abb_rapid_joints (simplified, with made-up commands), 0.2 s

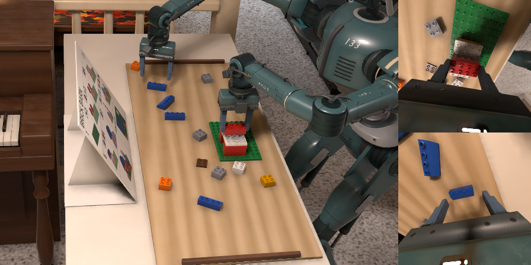R joints 105 48 -121 73 -74 74 -38, 547 -363 63, 1 0 -100, 86 -52 1, 80. L joints 90 17 -91 93 91 -90 -28, 442 17 90, -1 0 -100, -97 24 1, 62. Torso joints 345. Base. Camera 1249 1351 1189, -37 -72 -59, -91 40 9
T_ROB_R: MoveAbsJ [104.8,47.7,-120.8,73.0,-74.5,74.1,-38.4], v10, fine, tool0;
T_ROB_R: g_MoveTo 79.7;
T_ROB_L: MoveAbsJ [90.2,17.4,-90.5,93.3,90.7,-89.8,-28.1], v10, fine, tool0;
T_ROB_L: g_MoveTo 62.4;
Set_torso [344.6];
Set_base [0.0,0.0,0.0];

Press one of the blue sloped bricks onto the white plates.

T_ROB_L: MoveAbsJ [90.3,17.4,-90.5,93.5,90.7,-89.9,-27.9], v10, fine, tool0;
T_ROB_L: g_MoveTo 52.7;
